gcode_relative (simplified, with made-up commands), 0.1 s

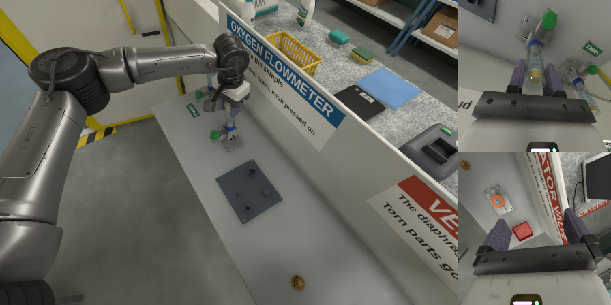R 290 -402 368, 46 6 -88, 71 -63 33, 94. L 599 250 169, 0 0 -100, 20 98 0, 33. Base. Head 30 59. Camera 219 34 633, 45 26 -86, 50 -87 0

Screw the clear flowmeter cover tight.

T2 G91 G1 X0.0 Y0.0 Z0.0 A0.0 B0.0 C0.0 S50.2
